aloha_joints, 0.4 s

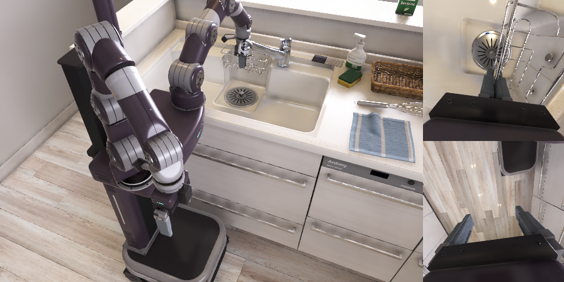R joints 32 -5 -2 132 0 55 -32, 265 -315 1051, 0 0 -100, 0 100 0, 94. L joints 85 51 11 74 0 43 -87, 105 687 835, 0 3 -100, 4 100 3, 7. Torso joints 659. Base. Camera 556 -720 1781, -29 65 -71, 93 38 -4
[1.477, 0.886, 0.184, 1.297, -0.008, 0.744, -1.511, 0.08, 0.559, -0.085, -0.039, 2.312, 0.001, 0.955, -0.559, 1.00, 0.659, 0.000, 0.000, 0.000]

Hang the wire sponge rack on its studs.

[1.481, 1.018, 0.136, 1.146, -0.008, 0.809, -1.515, 0.00, 0.558, -0.086, -0.039, 2.312, 0.001, 0.955, -0.559, 1.00, 0.659, 0.000, 0.000, 0.000]
